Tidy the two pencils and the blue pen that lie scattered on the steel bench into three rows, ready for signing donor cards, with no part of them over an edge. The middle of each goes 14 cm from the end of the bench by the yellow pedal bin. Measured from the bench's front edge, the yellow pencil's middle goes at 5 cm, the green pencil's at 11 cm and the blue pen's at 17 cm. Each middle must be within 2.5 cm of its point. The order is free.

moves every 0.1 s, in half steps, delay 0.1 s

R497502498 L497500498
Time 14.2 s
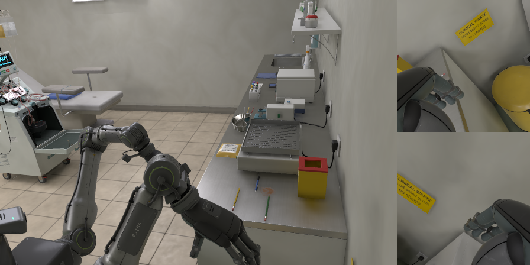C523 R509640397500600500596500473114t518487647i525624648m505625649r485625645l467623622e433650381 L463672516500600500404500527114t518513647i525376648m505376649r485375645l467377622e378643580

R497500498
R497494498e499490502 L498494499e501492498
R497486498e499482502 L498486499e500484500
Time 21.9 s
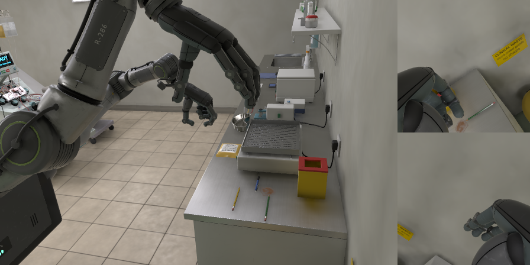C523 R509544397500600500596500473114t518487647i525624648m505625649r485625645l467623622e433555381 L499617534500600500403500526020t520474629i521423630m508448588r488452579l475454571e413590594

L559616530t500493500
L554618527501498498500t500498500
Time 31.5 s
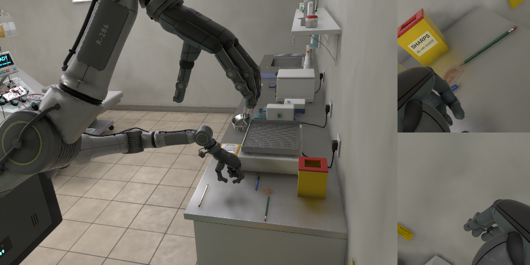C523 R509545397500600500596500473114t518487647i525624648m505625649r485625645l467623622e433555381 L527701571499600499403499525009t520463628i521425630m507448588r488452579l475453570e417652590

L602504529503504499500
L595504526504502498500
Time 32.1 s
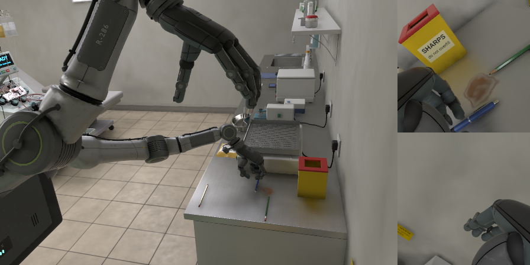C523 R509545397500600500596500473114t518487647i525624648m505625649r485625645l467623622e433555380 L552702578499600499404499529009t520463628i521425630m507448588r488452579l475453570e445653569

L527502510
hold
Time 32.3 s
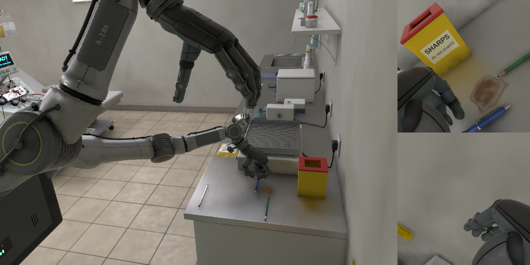C523 R509545397500600500596500473114t518487647i525624648m505625649r485625645l467623622e433555380 L556702579499600499404499529009t520463628i521425630m507448588r488452579l475453570e452649563

hold
L496500500501500498500
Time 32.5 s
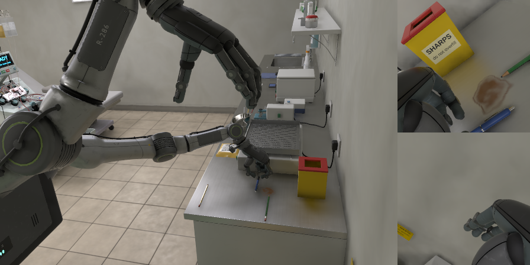C523 R509545397500600500596500473114t518487647i525624648m505625649r485625645l467623622e433555380 L557702579499600500404499529009t520463628i521425630m507448588r488452579l475453570e455647561

hold
hold
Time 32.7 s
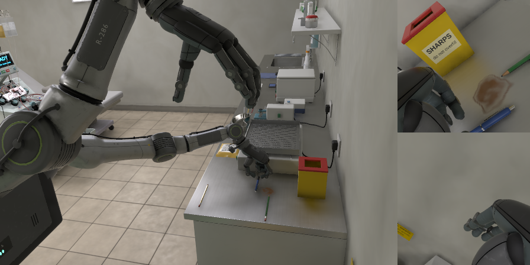C523 R509544397500600500596500473114t518487647i525624648m505625649r485625645l467623622e433555381 L557702580500600500404500529009t520463628i521425630m507448588r488452579l475453570e454648562

L495514497500494500500
L494530494500488500500
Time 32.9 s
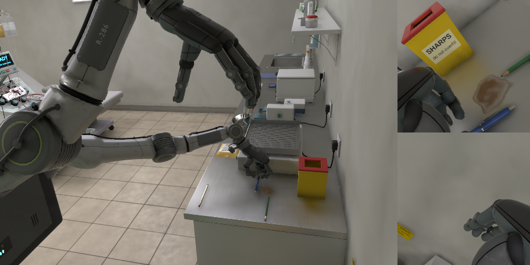C523 R509545397500600500596500473114t518487647i525624648m505625649r485625645l467623622e433555381 L557702579500600500404500529009t520463628i521425630m507448588r488452579l475453570e454648562

L494540494500488500500
L495538497t500498500i500502500
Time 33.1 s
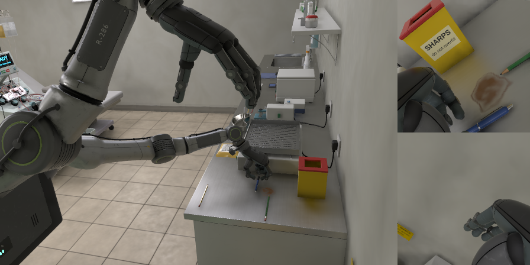C523 R509545397500600500596500473114t518487647i525624648m505625649r485625645l467623622e433555380 L557705579499600500403500525009t520463628i521425630m507448588r488452579l475453570e453649562

L497526498t500495500i500505500
L497514498
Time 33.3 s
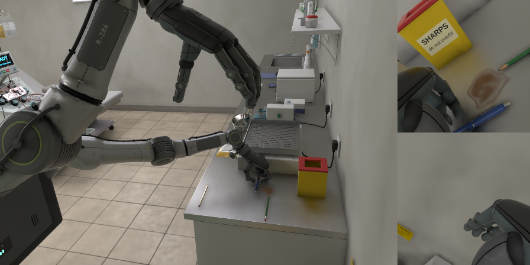C523 R509545397500600500596500473114t518487647i525624648m505625649r485625645l467623622e433555380 L557709579499600500403500523008t520462628i521426630m507448588r488452579l475453570e453652561

Li501506500
Lt500498500i500505500
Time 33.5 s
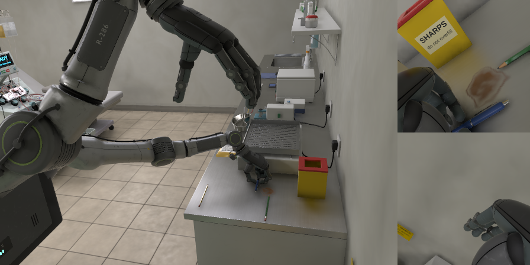C523 R509545397500600500596500473114t518487647i525624648m505625649r485625645l467623622e433555380 L557710579500600500403500523003t520459628i521429630m507448588r488452579l475453570e453652561

Lt500498500i500505500
Lt500497500i500505500
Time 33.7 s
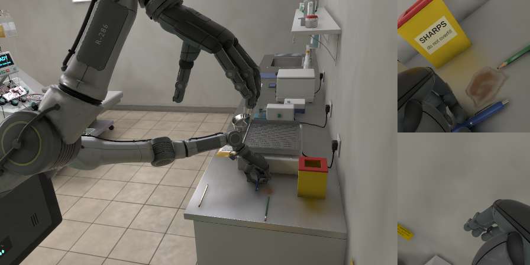C523 R509544397500600500596500473114t518487647i525624648m505625649r485625645l467623622e433555380 L557710579500600500403500523000t520458628i522432630m507448588r488452579l475453570e453652561

Lt500501500i500501500
L496502500t500498499i500502499m500500499r500500499
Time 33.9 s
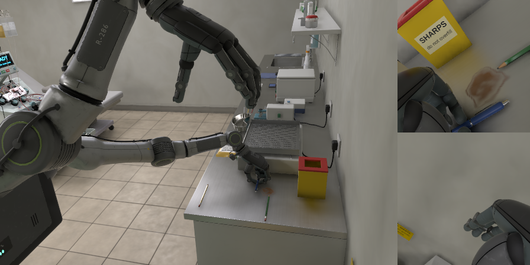C523 R509545397500600500596500473114t518487647i525624648m505625649r485625645l467623622e433555381 L557710579500600500403500523000t520457628i522434630m507448588r488452579l475453570e453652561

Lt501495497i501504497m500500496r500500497l500500497
Lt501493496i501506496r500500496
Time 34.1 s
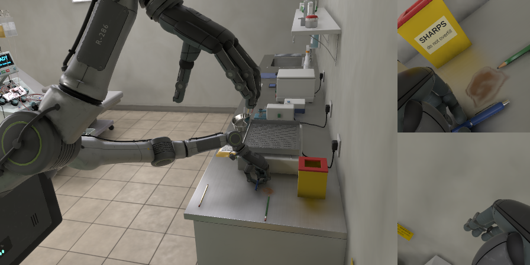C523 R509545397500600500596500473114t518487647i525624648m505625649r485625645l467623622e433555381 L557710579500600500403500523000t520457628i522434629m507448587r488452578l475453570e453652561

L497494498i501506497m500500496l501500497
L497486498t501494497i501507497m500500496r500500497l501499497
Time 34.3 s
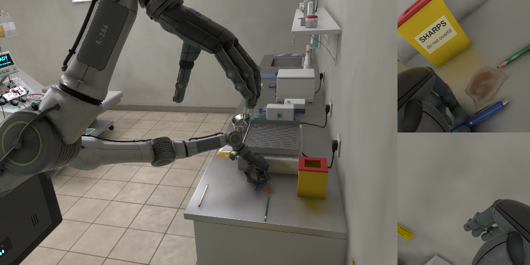C523 R509545397500600500596500473114t518487647i525624648m505625649r485625645l467623622e433555381 L557710579500600500403500523000t521456627i522434629m507448584r488452575l475453568e453652561

L497474498t501494498m500500496r500500497l501499497
L496466500m500500496r500500497l500499497
